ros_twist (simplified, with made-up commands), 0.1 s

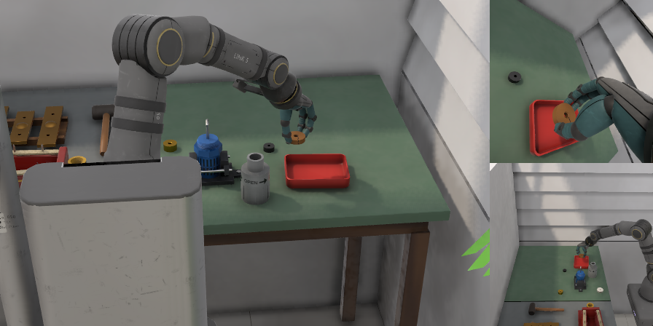R 443 -312 102, 0 1 -100, 67 -75 -1, 30, tips 13 18 104, 20 60 105, 5 60 105. Base. Camera -970 -88 935, 84 -7 -53, -9 -100 -1

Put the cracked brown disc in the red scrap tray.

twist: {linear: {x: -0.009, y: -0.077, z: -0.092}, angular: {x: 0.00, y: 0.01, z: -0.15}}
gripper: {position: 0.015}
thumb: {thumb_x: 0.000, thumb_y: 0.000, thumb_z: 0.000}
index: {index_x: 0.000, index_y: 0.000, index_z: 0.000}
middle: {middle_x: 0.000, middle_y: 0.000, middle_z: 0.000}
cmd_vel: {linear: {x: 0.000, y: 0.000}, angular: {z: 0.00}}
